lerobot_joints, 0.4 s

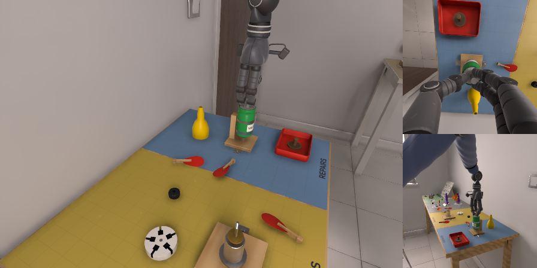R joints 137 40 -128 119 -69 27 74, 664 -243 160, 1 0 -100, 4 100 0, 6, tips 0 -15 176, 15 13 178, -15 14 178. Torso joints 507. Base. Camera 535 401 436, 34 -77 -54, -91 -41 1
{"j1.pos": 137.4, "j2.pos": 39.6, "j3.pos": -128.5, "j4.pos": 118.6, "j5.pos": -68.8, "j6.pos": 27.4, "j7.pos": 74.3, "grip.pos": 4, "thumb_x.pos": 0.0, "thumb_y.pos": -15.0, "thumb_z.pos": 176.4, "index_x.pos": 15.2, "index_y.pos": 12.8, "index_z.pos": 177.8, "middle_x.pos": -15.2, "middle_y.pos": 14.2, "middle_z.pos": 178.4, "t1.pos": 506.7, "forward.pos": 0.0, "left.pos": 0.0, "turn_left.pos": 0.0}

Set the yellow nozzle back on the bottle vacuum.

{"j1.pos": 137.4, "j2.pos": 39.6, "j3.pos": -128.5, "j4.pos": 118.6, "j5.pos": -68.8, "j6.pos": 27.4, "j7.pos": 74.3, "grip.pos": 15, "thumb_x.pos": 0.0, "thumb_y.pos": -24.0, "thumb_z.pos": 176.4, "index_x.pos": 15.2, "index_y.pos": 21.7, "index_z.pos": 177.8, "middle_x.pos": -15.2, "middle_y.pos": 23.2, "middle_z.pos": 178.4, "t1.pos": 506.7, "forward.pos": 0.0, "left.pos": 0.0, "turn_left.pos": 0.0}
